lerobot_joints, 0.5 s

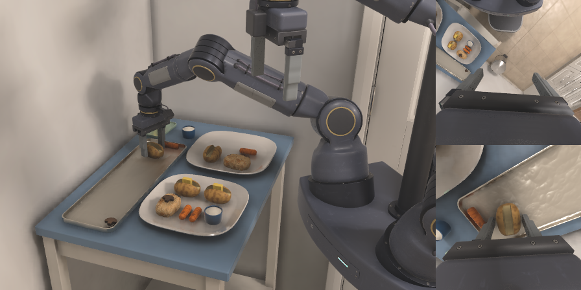R joints 20 58 -60 63 41 64 -8, 430 -618 27, 0 0 -100, 88 48 0, 60. L joints -45 20 -4 59 -15 114 37, 373 60 482, 0 0 -100, 0 100 0, 110. Torso joints 552. Base. Camera 727 761 766, -31 -83 -46, -94 34 1
{"right_j1.pos": 20.1, "right_j2.pos": 57.8, "right_j3.pos": -60.5, "right_j4.pos": 62.5, "right_j5.pos": 40.8, "right_j6.pos": 64.2, "right_j7.pos": -7.7, "right_grip.pos": 55, "left_j1.pos": -45.1, "left_j2.pos": 20.1, "left_j3.pos": -3.8, "left_j4.pos": 58.8, "left_j5.pos": -14.9, "left_j6.pos": 114.0, "left_j7.pos": 36.9, "left_grip.pos": 100, "t1.pos": 551.9, "forward.pos": 0.0, "left.pos": 0.0, "turn_left.pos": 0.0}

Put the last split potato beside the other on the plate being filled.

{"right_j1.pos": 20.1, "right_j2.pos": 58.1, "right_j3.pos": -60.3, "right_j4.pos": 62.5, "right_j5.pos": 40.8, "right_j6.pos": 63.7, "right_j7.pos": -7.6, "right_grip.pos": 47, "left_j1.pos": -45.1, "left_j2.pos": 20.1, "left_j3.pos": -3.8, "left_j4.pos": 58.8, "left_j5.pos": -14.9, "left_j6.pos": 114.0, "left_j7.pos": 36.8, "left_grip.pos": 100, "t1.pos": 551.9, "forward.pos": 0.1, "left.pos": -0.1, "turn_left.pos": 0.0}
